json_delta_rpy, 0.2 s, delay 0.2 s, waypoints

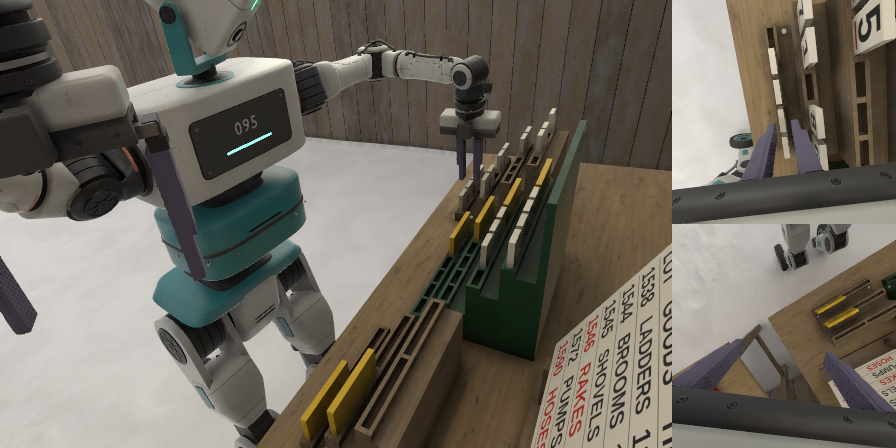R 390 -352 401, 0 0 -100, 52 86 0, 128. L 308 519 101, -2 10 -100, 99 14 0, 24. Base. Camera 740 -437 612, -59 62 -52, 77 63 -13

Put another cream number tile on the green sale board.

{"right": {"position": {"x": -0.1, "y": -0.1, "z": -0.3}}, "left": {"position": {"x": -3.7, "y": 7.3, "z": -27.9}, "rotation": {"roll": -0.2, "pitch": -0.1, "yaw": 0.0}}, "base": {"forward": -0.3, "left": 0.0, "turn_left": 0.0}}
